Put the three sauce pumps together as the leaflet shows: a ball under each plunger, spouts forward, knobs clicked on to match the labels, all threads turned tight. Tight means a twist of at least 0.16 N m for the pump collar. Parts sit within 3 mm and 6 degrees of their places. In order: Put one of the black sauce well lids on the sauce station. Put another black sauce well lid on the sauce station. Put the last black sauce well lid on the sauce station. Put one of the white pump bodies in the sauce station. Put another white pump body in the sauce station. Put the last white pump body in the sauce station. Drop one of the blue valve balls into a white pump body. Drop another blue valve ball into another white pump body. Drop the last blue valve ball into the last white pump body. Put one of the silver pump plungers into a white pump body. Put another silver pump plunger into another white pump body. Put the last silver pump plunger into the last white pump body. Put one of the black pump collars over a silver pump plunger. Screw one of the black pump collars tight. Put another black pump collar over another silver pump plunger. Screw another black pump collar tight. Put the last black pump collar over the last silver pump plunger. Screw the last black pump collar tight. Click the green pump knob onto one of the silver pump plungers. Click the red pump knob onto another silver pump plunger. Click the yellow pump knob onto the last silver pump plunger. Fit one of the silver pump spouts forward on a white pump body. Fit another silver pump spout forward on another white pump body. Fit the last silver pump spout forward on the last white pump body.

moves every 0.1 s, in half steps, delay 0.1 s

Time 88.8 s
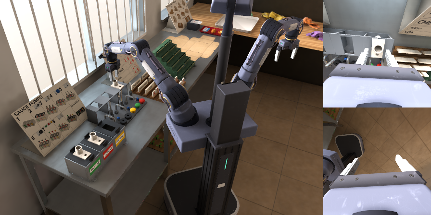C538 R694714652500600500595500531110e641642596 L420763671500600500546500589050e471678616

hold
L501498498
L500502500
L501522498
L501544496
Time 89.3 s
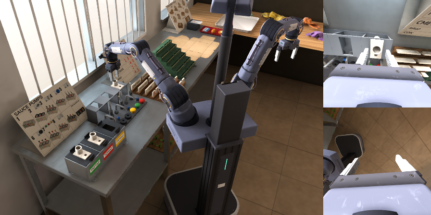C538 R694714652500600500595500531110e641642596 L420763671500600500546500589050e471679617

L501556496
L501552498
L501532496
L501512496
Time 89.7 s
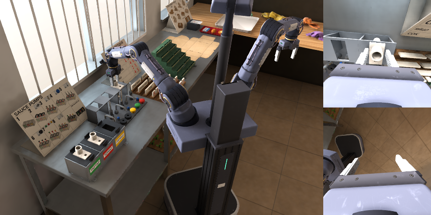C538 R694714652500600500595500531110e641642596 L420774671500600500546500589050e470683618

hold
L499498497500500500472
hold
hold
hold
